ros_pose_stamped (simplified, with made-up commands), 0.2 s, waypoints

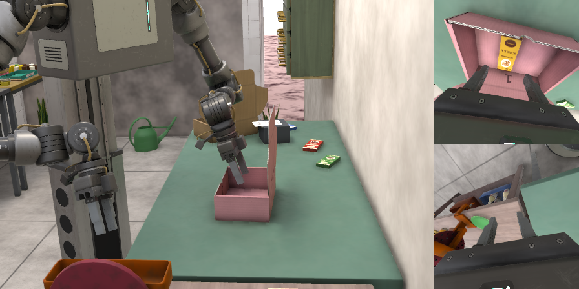R 316 -286 131, 39 -14 -91, -34 89 -29, 44. L 340 211 101, 31 14 -94, -45 89 -2, 76. Base. Camera 1191 -956 654, -60 74 -30, 79 62 -4
right_pose: {position: {x: 0.3157, y: -0.2856, z: 0.1313}, orientation: {x: -0.200, y: 0.957, z: -0.112, w: 0.179}}
right_gripper: {position: 0.0436}
left_pose: {position: {x: 0.3402, y: 0.2107, z: 0.1013}, orientation: {x: -0.227, y: 0.958, z: 0.031, w: 0.171}}
left_gripper: {position: 0.0762}
base: {forward: 0.0000, left: 0.0000, turn_left: 0.000}

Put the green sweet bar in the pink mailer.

right_pose: {position: {x: 0.3151, y: -0.2853, z: 0.1314}, orientation: {x: -0.200, y: 0.957, z: -0.112, w: 0.179}}
left_pose: {position: {x: 0.3234, y: 0.2488, z: 0.1194}, orientation: {x: -0.263, y: 0.952, z: 0.023, w: 0.152}}
